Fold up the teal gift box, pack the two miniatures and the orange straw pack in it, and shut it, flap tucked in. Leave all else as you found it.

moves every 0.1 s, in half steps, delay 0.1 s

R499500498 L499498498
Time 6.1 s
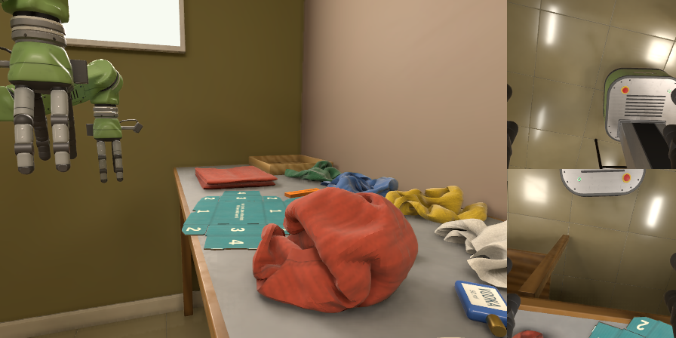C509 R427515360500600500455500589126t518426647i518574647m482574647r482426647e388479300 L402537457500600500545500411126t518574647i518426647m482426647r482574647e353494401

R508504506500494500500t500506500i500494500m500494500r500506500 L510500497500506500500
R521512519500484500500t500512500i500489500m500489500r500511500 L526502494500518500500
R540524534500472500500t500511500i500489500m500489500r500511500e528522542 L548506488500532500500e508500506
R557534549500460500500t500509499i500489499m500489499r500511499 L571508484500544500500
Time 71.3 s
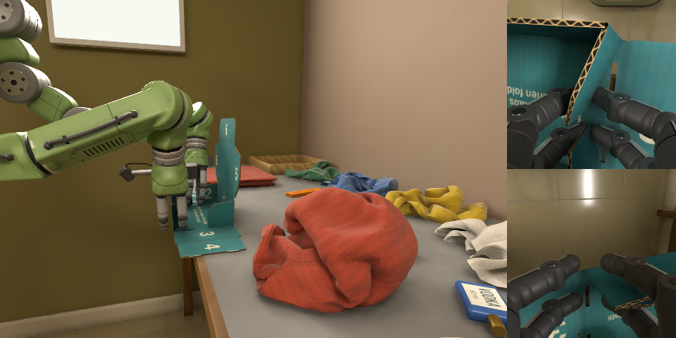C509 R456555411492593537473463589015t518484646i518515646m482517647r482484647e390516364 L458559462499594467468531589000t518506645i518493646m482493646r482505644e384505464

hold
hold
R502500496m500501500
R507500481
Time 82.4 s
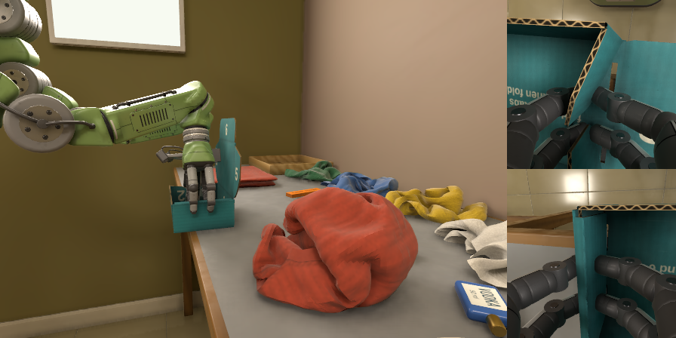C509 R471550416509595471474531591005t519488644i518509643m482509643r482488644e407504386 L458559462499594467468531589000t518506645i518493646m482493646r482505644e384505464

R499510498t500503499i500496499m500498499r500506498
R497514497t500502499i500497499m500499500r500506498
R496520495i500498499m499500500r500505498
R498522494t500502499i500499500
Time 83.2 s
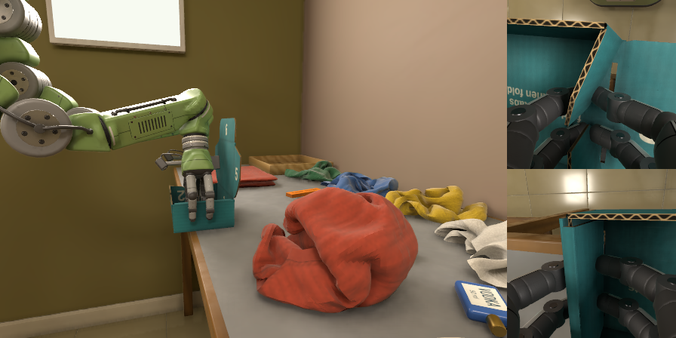C509 R470555415509595471474531591008t519487644i518511644m482511644r482488644e406505385 L458559462499594467468531589000t518506645i518493646m482493646r482505644e384505464

R502514499i500499499m500499499r500502499
Rt500500499i500499500m500499500r500501500
R503502500t500499500i500501500m500501500r500499500
R503498500i500502500m500502500r500499500
R503494500t500498500i500502500m500503500r500498500
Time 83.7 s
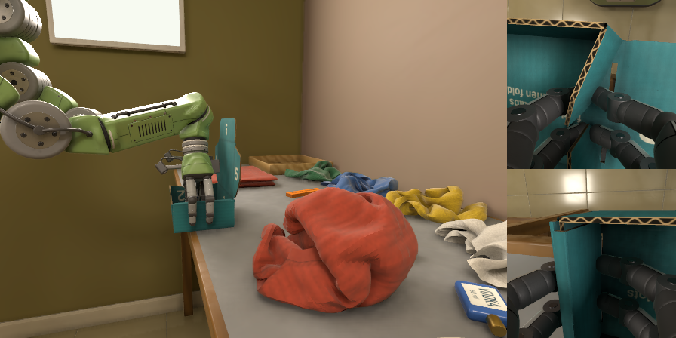C509 R470557415509595471474531591009t519486644i518511644m482512644r482487644e406506385 L458559462499594467468531589000t518506645i518493646m482493646r482505644e384505464

R504494502t500497500i500503500m500503500r500498500
R504492502t500495501i500506501m500507501r500495501
R504482502504500502500t500494502i500508502m500508502r500493502
R504468502508500503500t500494502i500508502m500507502r500493502e505482496 Le503504500
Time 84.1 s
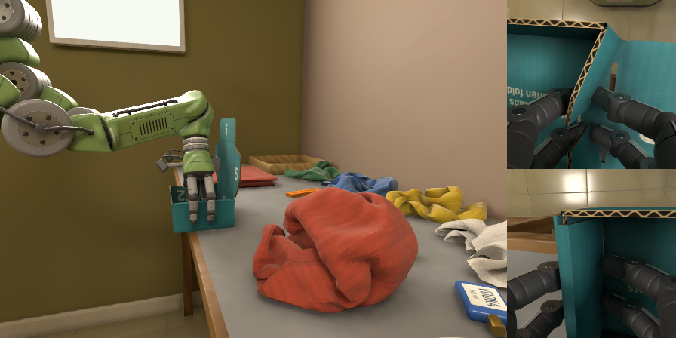C509 R470555415509595470474531591015t519483644i518515644m482515644r482484644e406505385 L458559462499594467468531589000t518506645i518493646m482493646r482505644e384505464

R506452500511500504500m500505501
R507446502511500504500t500497501i500504501r500497501
R502456512508500503500
R498468523505502503500m500501500r500498500
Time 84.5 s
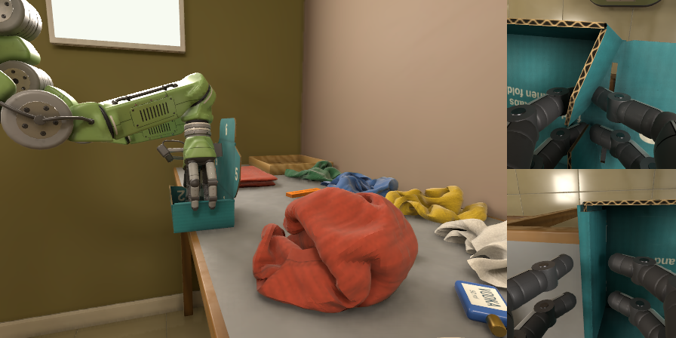C509 R471546416507597478473524593029t519477646i518522646m482522646r482478646e407501384 L458559462499594467468531589000t518506645i518493646m482493646r482505644e384505464

R495486531
R495496531500500500500r500499500
R496500520
hold
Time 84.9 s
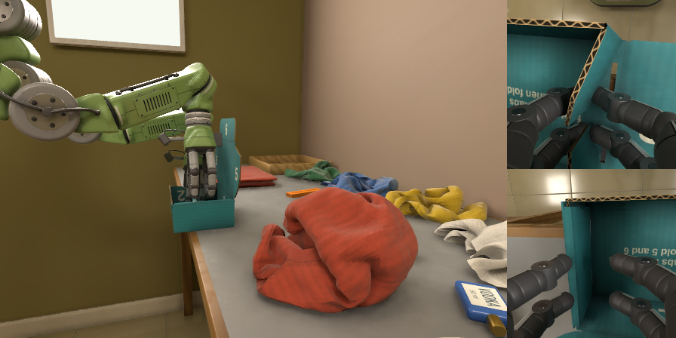C509 R470542422506598480473521594031t519477647i518524646m482523646r482476646e409499387 L458559462499594467468531589000t518506645i518492646m482493646r482505644e384505464

hold
hold
hold
R500516500
R499530498
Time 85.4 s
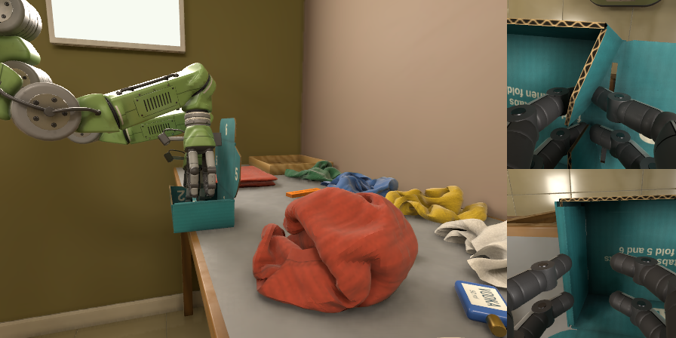C509 R470542422506598480473521594031t519477647i518524646m482523646r482476647e409499387 L458559462499594467468531589000t518506645i518493646m482493646r482505644e384505464

R496532495
R492534494
R494536492
Rt500499501i500499500r500501500
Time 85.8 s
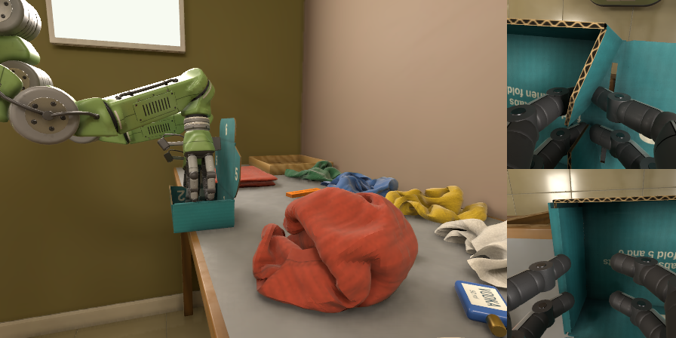C509 R470545423507598479473522594032t519476646i518524646m482523646r482476646e408500387 L458559462499594467468531589000t517506645i518492646m482493647r482505644e385505464

Rt500503500i500494498m500494499r500506498
Rt500507499i500488497m500489497r500512497
Rt500511498i500483495m500484495r500517495
Ri500488496r500512496
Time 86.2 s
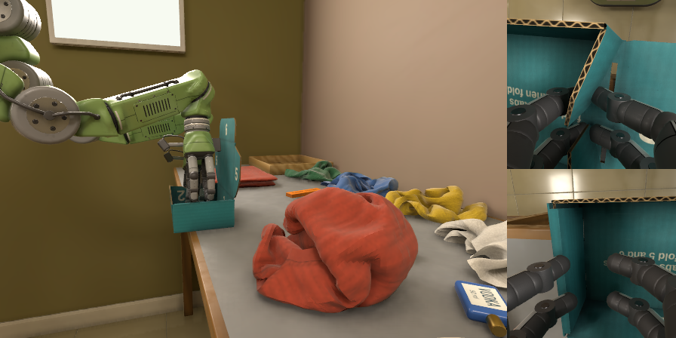C509 R470545422507597478473523593027t518476644i518519645m482519645r482481645e409500388 L458559462499594467468531589000t517506645i518492646m482493647r482505644e385505464

Rt500499503i500510503m500510503r500490503 L493522495501500507500t501486493i500524487m500527486r500478489
Rt500498504 L493518495508502506500t500495498i500509496m500510496r500492497
L495512494515504503500t500501500i500499500m500500501r500500501
R494530492t500499504 L496504495524504501500t500501500m500499500r500501500
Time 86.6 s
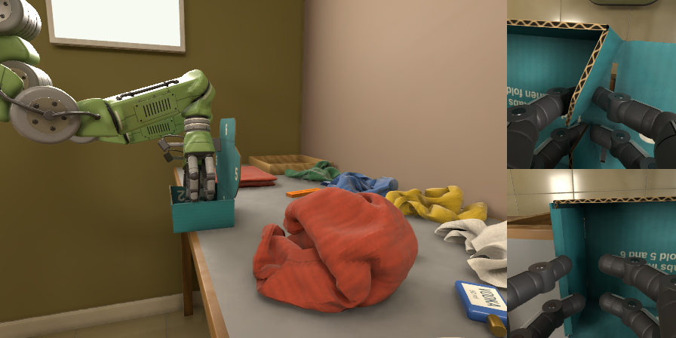C509 R470545422507597478473523594025t518476645i518518645m482518645r482482645e409500388 L458559462499595470468528590000t517506645i518492646m482492647r482505644e384505463

L499498496529504497500t500502500i500499500m500499500r500502500
L500492494526506496500t500503500i500499499m500499499r500502499
R495528488t500502503i500501500r500499500 L503486495520504496500t501507500i500494499m500494499r500506500
R498512491 L505476496505502496500t501514501i500488500m500487499r500514501
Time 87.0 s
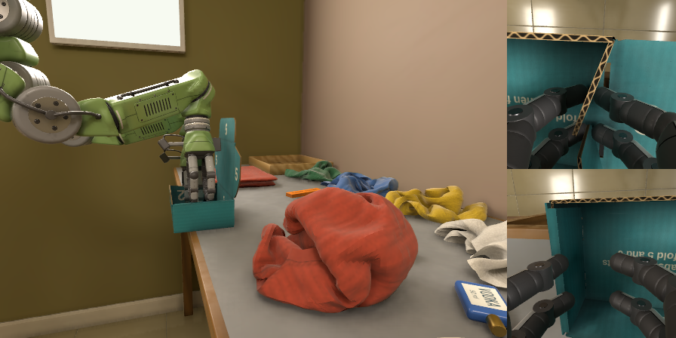C509 R470545423507597477473524593033t519474647i518523647m482524647r482477647e409500388 L457558462501599487471512595003t517509645i518490647m482490647r482508645e381507459

R501496492507500502500t500500502i500504500m500504500r500496500 L502466499488502495500t501517501i500484501m500484500r500519502
R504490486513500502500t500499500 L497454505476500494500r500515501
R506490476518500503500t500500499i500499500m500499500r500501500 L492444512472500492500t500506500r500508501
R509502461525500505500t500496499i500504500m500504500r500496500 L487440524478500493500t500501500
